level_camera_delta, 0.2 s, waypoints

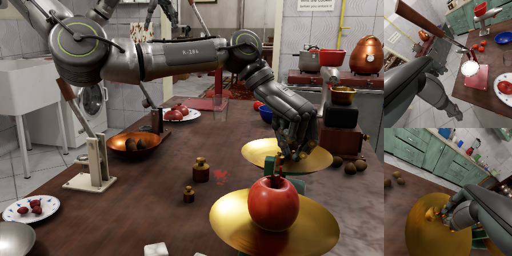R 221 285 682, 6 100 -2, 82 -6 -57, 6, tips 17 42 148, 29 65 150, 7 66 149, -12 51 67, -26 49 60. L -136 37 1550, 0 100 0, -90 0 -43, 114, tips 18 13 147, 25 -124 148, 5 -124 149, -15 -125 145, -33 -123 122. Camera 403, 0 32 95, 100 1 0

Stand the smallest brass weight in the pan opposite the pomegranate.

R500502499500500500501t500500500i500500500m500501500r500499500l500500500 L500500500500500500500
